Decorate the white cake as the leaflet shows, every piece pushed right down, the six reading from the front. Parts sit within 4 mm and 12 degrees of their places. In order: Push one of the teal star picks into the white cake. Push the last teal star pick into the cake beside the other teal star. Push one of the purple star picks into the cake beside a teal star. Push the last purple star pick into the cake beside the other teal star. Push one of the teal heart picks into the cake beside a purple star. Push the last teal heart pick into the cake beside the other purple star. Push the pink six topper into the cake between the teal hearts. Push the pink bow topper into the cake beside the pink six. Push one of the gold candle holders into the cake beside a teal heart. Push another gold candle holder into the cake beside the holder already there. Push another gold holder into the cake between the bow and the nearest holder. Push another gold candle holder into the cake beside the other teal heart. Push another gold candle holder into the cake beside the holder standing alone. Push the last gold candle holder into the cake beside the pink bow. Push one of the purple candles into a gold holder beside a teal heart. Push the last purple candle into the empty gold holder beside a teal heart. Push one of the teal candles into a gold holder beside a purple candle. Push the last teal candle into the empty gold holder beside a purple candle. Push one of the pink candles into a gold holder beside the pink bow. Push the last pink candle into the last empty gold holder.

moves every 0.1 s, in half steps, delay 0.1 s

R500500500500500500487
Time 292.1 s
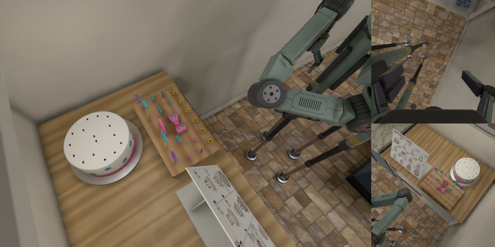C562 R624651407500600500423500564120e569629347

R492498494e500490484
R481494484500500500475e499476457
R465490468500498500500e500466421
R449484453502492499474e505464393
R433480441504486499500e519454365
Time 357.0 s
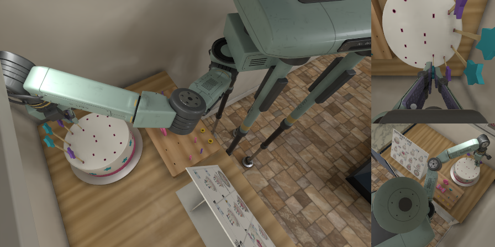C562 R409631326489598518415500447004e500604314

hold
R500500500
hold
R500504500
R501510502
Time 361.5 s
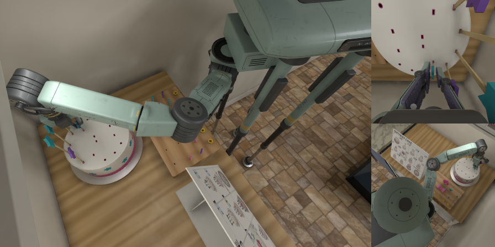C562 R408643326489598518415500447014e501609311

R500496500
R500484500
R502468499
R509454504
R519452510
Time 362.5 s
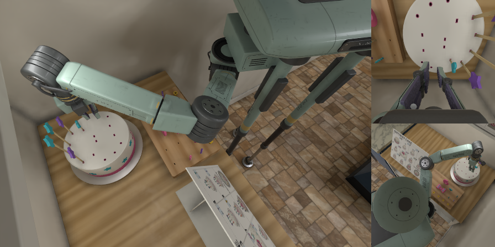C562 R422634332490598516415499447018e513604308

R604532543479502483504e554486494
R604530541477500483500e543488497
R604530543477500483500e529504492
R602530544477500483500e521508493
R597530541479500485500e517508494
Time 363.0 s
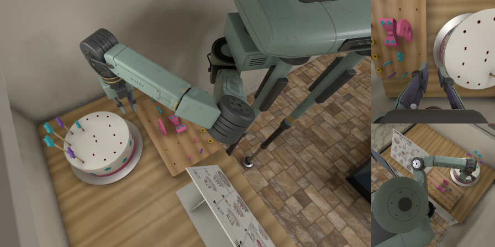C562 R450642343502600495415499448023e527600306

R588526537484500488500e520500497
R575522532489500490500e515508494
R556520525e511514493
R542520518
R525516510501500498500
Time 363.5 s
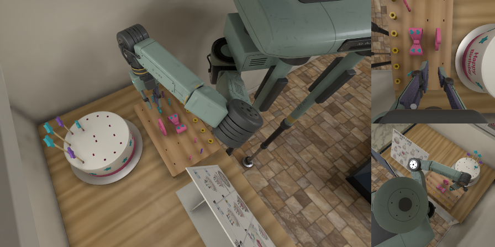C562 R472649352510598482414499448023e532602305

R514512507
R505508505
R503506503
R502504501
R502502499
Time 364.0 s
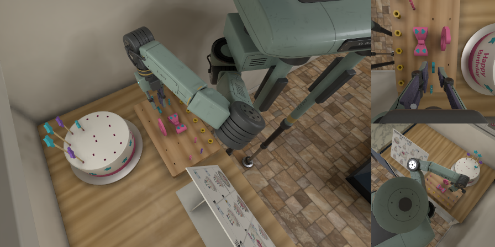C562 R475652354511598482414500448023e534603304

hold
hold
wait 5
R502512499
R502526499
R502534499
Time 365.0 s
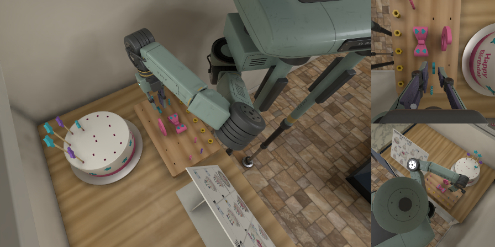C562 R475654354511598482414500448023e534604304

R500534500
R500526500
R500516500
R500508500
R500506500
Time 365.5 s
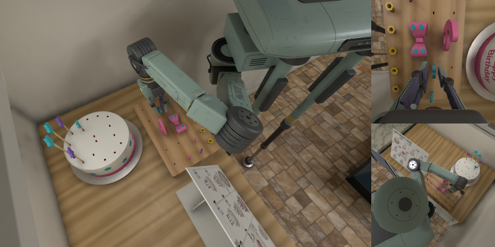C562 R475660354511598482414500448023e534607302

hold
hold
R500500500500500500477
hold
hold
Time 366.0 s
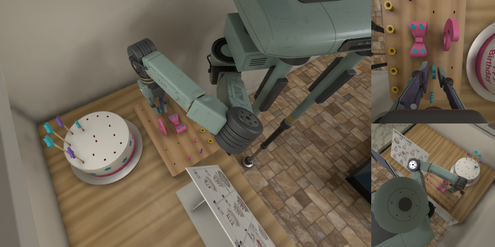C562 R475661354511598482414500448019e534607302

hold
hold
hold
hold
hold
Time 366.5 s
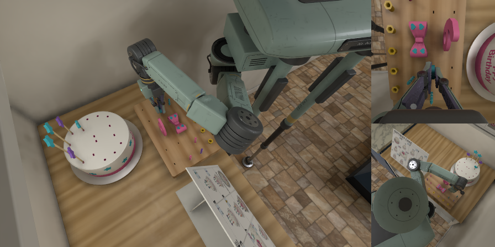C562 R475661354511598482414500448006e534607302

hold
hold
R500486500
R500472500
R500458500
R498448501
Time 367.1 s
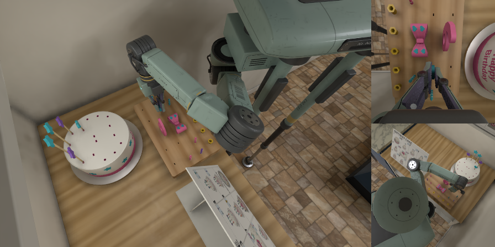C562 R475658354511598482414500448005e534606303

R494438500
R487434499e482484509
R463442499e459488511
R437456498
R415462491
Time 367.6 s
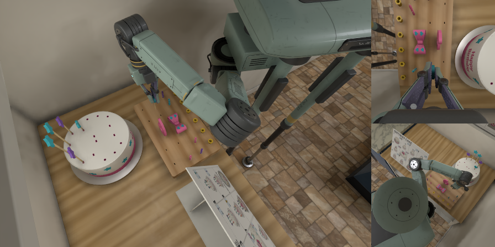C562 R470641353511598483414500448005e531602305

R404462482
R404464465
R410466447
R422476431
R429484417e476496510
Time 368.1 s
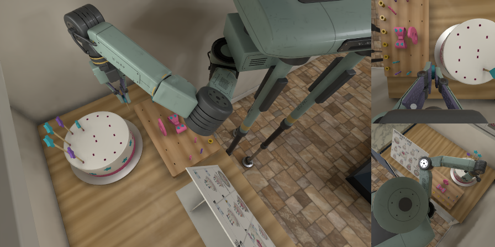C562 R448633347512598483415502448005e514598311

R437494409e484496508
R444498403e485502506
R450502402
R454502404
R461504413
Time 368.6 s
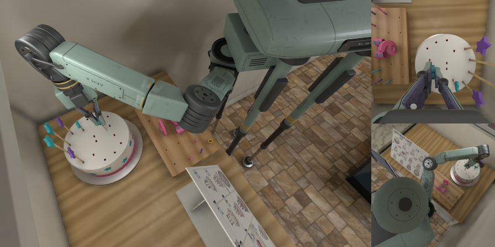C562 R431630321512598484415501448005e508599313

R469506428
R476506446496498501500
R481504459
R487504472498500501500
R494504483
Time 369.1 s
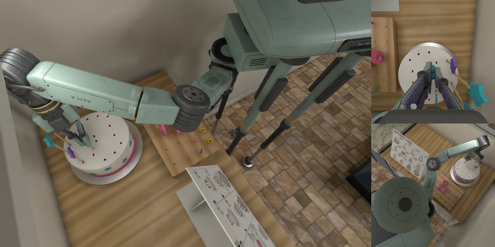C562 R423631306512598483415501447005e502601315

R496502491
R497500495
R497500497
R499500496
hold
